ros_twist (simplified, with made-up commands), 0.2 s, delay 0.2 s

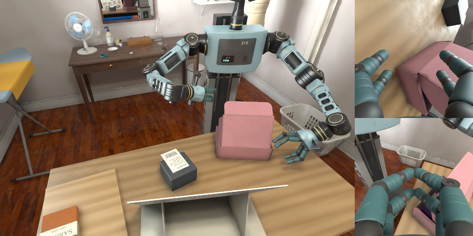R 409 -166 1043, -51 79 -35, 81 58 12, 0, tips 19 -6 131, 19 7 131, -19 7 130, -19 -6 131. L 626 112 883, -1 -77 -64, -30 -61 73, 76, tips 19 46 131, 19 -45 131, -19 -46 131, -19 47 131. Base. Camera 1234 -329 1520, -80 0 -60, 2 100 -2

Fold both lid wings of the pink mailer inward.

right_twist: {linear: {x: -0.001, y: -0.002, z: 0.000}, angular: {x: 0.00, y: 0.00, z: 0.00}}
right_gripper: {position: 0.000}
right_thumb: {thumb_x: 0.000, thumb_y: 0.000, thumb_z: 0.000}
right_index: {index_x: 0.000, index_y: 0.000, index_z: 0.000}
right_middle: {middle_x: 0.000, middle_y: 0.000, middle_z: 0.000}
right_ring: {ring_x: 0.000, ring_y: 0.000, ring_z: 0.000}
left_twist: {linear: {x: -0.005, y: -0.002, z: 0.002}, angular: {x: 0.00, y: 0.00, z: 0.00}}
left_gripper: {position: 0.076}
left_thumb: {thumb_x: 0.000, thumb_y: 0.000, thumb_z: 0.000}
left_index: {index_x: 0.000, index_y: 0.000, index_z: 0.000}
left_middle: {middle_x: 0.000, middle_y: 0.000, middle_z: 0.000}
left_ring: {ring_x: 0.000, ring_y: 0.000, ring_z: 0.000}
cmd_vel: {linear: {x: -0.003, y: 0.000}, angular: {z: 0.00}}
